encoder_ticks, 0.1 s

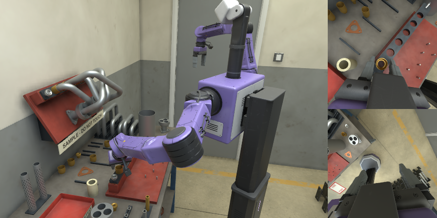R joints 169 2 -19 90 30 -95 9, 468 -378 1267, 0 0 -100, 0 -100 0, 94. L joints 90 121 62 128 -79 -42 -20, 356 424 914, 50 -27 -82, -49 -87 -1, 43. Torso joints 817. Base. Camera -348 932 1523, 61 -71 -36, -75 -66 2
3970,2074,1829,3069,2389,972,2149,94,3069,3420,2758,3499,1147,1568,1823,43,817,0,0,2048

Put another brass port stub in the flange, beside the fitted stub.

3968,2074,1830,3067,2390,971,2150,94,3072,3389,2796,3492,1142,1545,1898,43,817,0,0,2048
